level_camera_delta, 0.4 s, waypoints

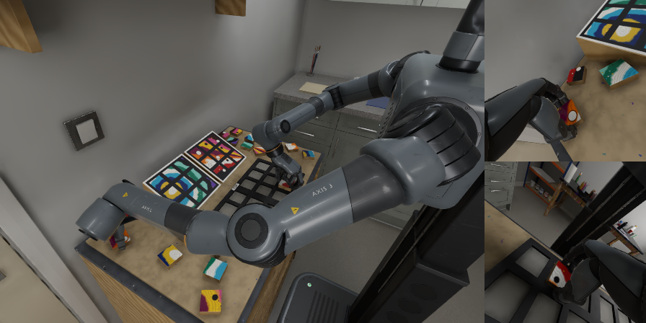R 189 603 687, 0 100 1, 88 1 -47, 46, tips 17 15 123, 26 77 125, 6 77 125, -14 42 56. L -342 612 433, 0 100 0, 61 1 -79, 45, tips 17 -17 123, 26 -79 124, 6 -79 124, -13 -40 63. Base. Camera 645, 2 60 80, 100 -3 0

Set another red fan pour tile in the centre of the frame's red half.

R500496501500500500506t500497500i500504500m500504500r500500500 L509467500500502500485t501487498i499507499m500507499r500500496 B500500500
